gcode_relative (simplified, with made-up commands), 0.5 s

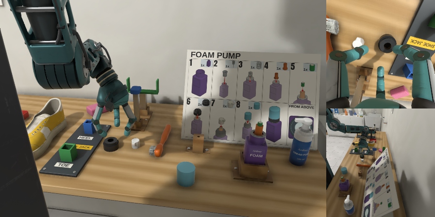R 427 44 58, 0 0 -100, 22 98 0, 61, tips 0 -39 152, 34 19 152, -34 19 152. Base. Camera -249 -270 482, 88 21 -44, 23 -97 -1

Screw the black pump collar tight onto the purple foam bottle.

G91 G1 X-13.5 Y8.2 Z-18.8 A0.0 B0.0 C0.0 S61.1
